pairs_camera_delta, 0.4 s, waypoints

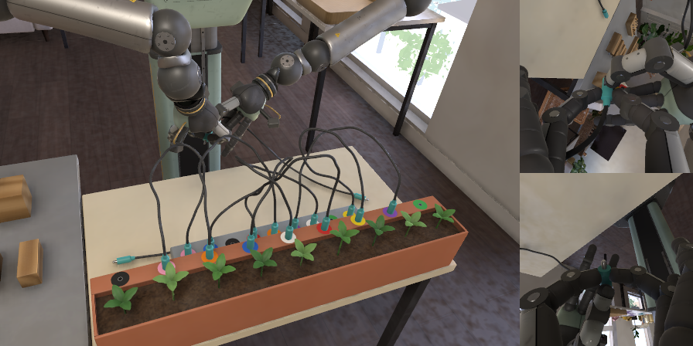R -121 -79 933, 8 38 92, -95 -26 19, 6, tips 0 -14 128, 23 78 145, 0 10 130, -23 82 144. L -109 -97 935, -74 65 -19, -9 -37 -92, 8, tips 0 15 144, 23 -89 140, 0 -11 147, -23 -89 140. Base. Camera 711, 7 -76 -64

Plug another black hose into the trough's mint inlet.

R: position x=+0 y=+0 z=+0 grip=+2 thumb thumb_x=+0 thumb_y=-1 thumb_z=+0 middle middle_x=+0 middle_y=+1 middle_z=+1 ring ring_x=+0 ring_y=+0 ring_z=+0 | L: position x=+0 y=+0 z=+0 grip=-8 thumb thumb_x=+0 thumb_y=-29 thumb_z=-16 index index_x=+0 index_y=+7 index_z=+4 middle middle_x=+0 middle_y=+42 middle_z=-30 ring ring_x=+0 ring_y=+6 ring_z=+3 | base forward=+0 left=+0 turn_left=+0.0
